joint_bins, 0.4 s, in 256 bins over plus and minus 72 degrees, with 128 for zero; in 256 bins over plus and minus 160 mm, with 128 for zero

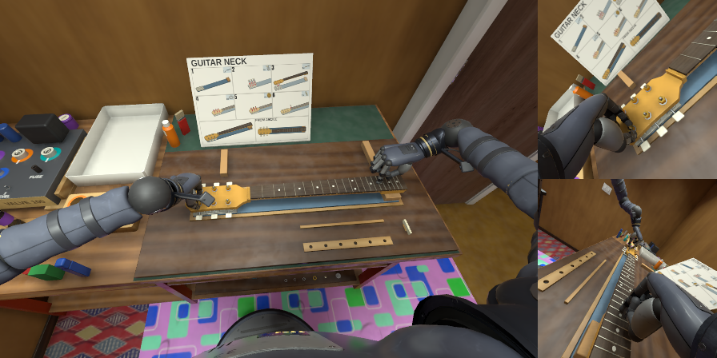R joints 42 61 -52 59 130 -87 -101, 469 -395 931, -6 34 -94, 9 94 33, 0, tips 21 44 80, 19 40 121, 6 43 75, -10 40 66, -22 39 60. L joints 50 48 -77 118 28 -67 60, 483 137 923, 0 1 -100, -97 26 1, 1, tips 16 -34 124, 16 -56 125, 7 -43 68, -9 -40 61, -20 -39 55. Torso joints 789. Base. Head -9 54. Camera 121 -10 1493, 58 -9 -81, -16 -99 0

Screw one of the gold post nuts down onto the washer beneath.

128 128 128 128 128 128 128 1 128 128 128 128 128 128 128 128 128 128 128 128 128 128 128 156 135 101 113 191 172 40 0 127 129 128 127 127 128 128 128 125 128 128 126 128 127 126 128 128 128 128 128 128
